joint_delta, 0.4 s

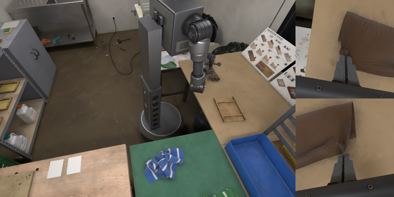R joints 3 11 -45 106 20 -95 40, 379 -119 875, 17 -4 -98, -24 -97 -1, 2. L joints 65 16 -116 96 -49 -43 148, 448 102 875, 30 -7 -95, -24 -97 0, 2. Torso joints 944. Base. Camera -466 -912 1864, 21 60 -77, 93 -37 -4

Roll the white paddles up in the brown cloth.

R497493510493499498490498 L496500500496503502496503 B500500500
